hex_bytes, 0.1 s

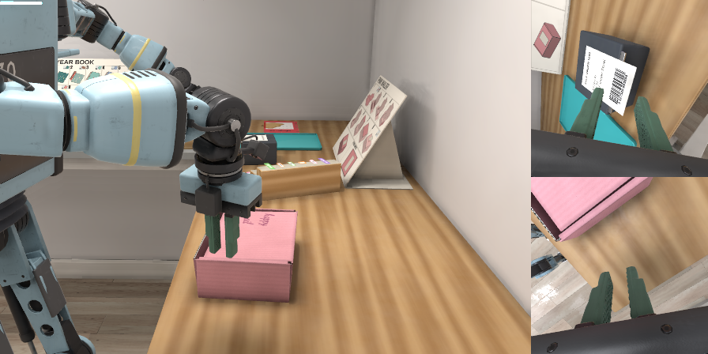R -61 353 736, 1 99 13, 90 5 -43, 18. L -125 379 1673, 70 71 5, -71 70 -6, 38. Base. Camera 494, 0 31 95, 100 -1 0

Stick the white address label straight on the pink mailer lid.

800800800800800800D5B7F380F862800800800A84800800800
